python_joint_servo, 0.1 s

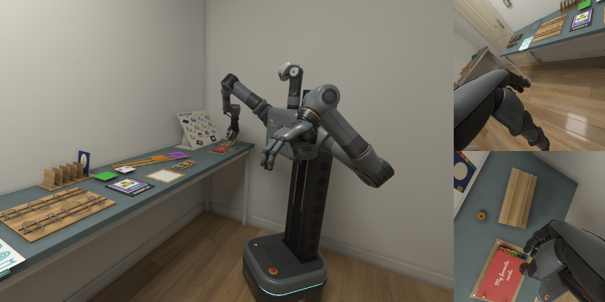R joints 126 44 118 111 -121 -58 38, 205 -574 894, 56 31 -77, -66 -39 -64, 20, tips 17 28 124, 25 66 125, 6 65 124, -13 40 67. L joints -17 66 56 131 83 -98 17, 386 468 1045, 0 0 -100, -100 0 0, 96, tips 17 13 122, 29 -106 123, 6 -107 125, -18 -107 121. Torso joints 543. Base. Camera 757 1037 1257, -31 -91 -27, -95 31 3
right.servo_j([2.194, 0.767, 2.068, 1.932, -2.116, -1.011, 0.661])
right.gripper.move(0.020)
right.move_thumb(0.017, 0.028, 0.124)
right.move_index(0.025, 0.066, 0.125)
right.move_middle(0.006, 0.065, 0.124)
right.move_ring(-0.013, 0.040, 0.067)
left.servo_j([-0.295, 1.146, 0.976, 2.281, 1.441, -1.716, 0.295])
left.gripper.move(0.096)
left.move_thumb(0.017, 0.013, 0.122)
left.move_index(0.029, -0.106, 0.123)
left.move_middle(0.006, -0.107, 0.125)
left.move_ring(-0.018, -0.107, 0.121)
torso.move(0.543)
base.move(0.000, 0.000, 0.000)

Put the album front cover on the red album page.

right.servo_j([2.186, 0.734, 2.069, 1.933, -2.118, -1.018, 0.693])
right.move_thumb(0.017, 0.029, 0.124)
right.move_index(0.025, 0.065, 0.125)
left.servo_j([-0.295, 1.146, 0.975, 2.279, 1.441, -1.715, 0.293])
